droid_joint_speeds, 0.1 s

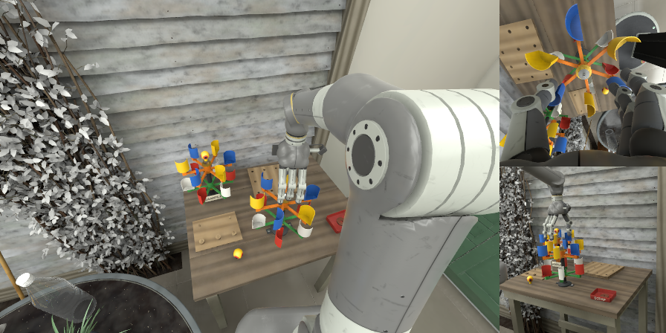R joints -1 8 -1 109 -20 74 163, 523 0 307, 0 0 -100, -100 7 0, 98, tips 0 -60 182, 30 76 181, 0 61 183, -30 79 180. Torso joints 786. Base. Camera 23 153 841, 74 -3 -68, -4 -100 0

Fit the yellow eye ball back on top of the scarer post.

[0.00, 0.00, 0.00, 0.00, 0.00, 0.00, 0.00, 0.00, 0.000, 0.000, 0.000, 0.000, 0.041, -0.042, 0.000, 0.000, 0.000, 0.000, 0.082, -0.061, 0.000, 0.000, 0.000, 0.00]
